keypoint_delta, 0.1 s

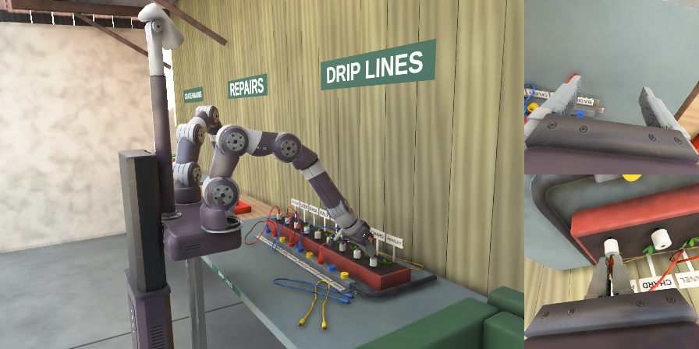R 359 510 1299, 55 80 25, -42 0 91, 11. L -186 481 1828, 0 100 0, -46 0 89, 94. Base. Camera 636, -1 17 99, 100 4 0

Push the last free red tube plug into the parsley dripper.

R500501500499498512507498493 L500500500 B500500500
